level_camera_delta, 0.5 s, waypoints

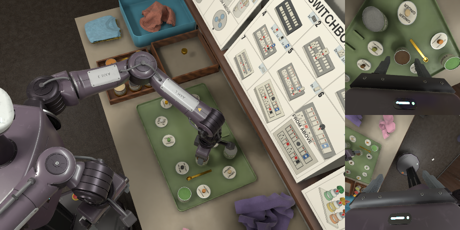R -145 837 201, 0 100 0, -58 0 -81, 110. L 143 1246 514, 0 100 0, -41 0 -91, 68. Base. Camera 1327, 1 87 49, 100 -1 0

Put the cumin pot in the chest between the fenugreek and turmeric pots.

R500500500 L497539502500500500500
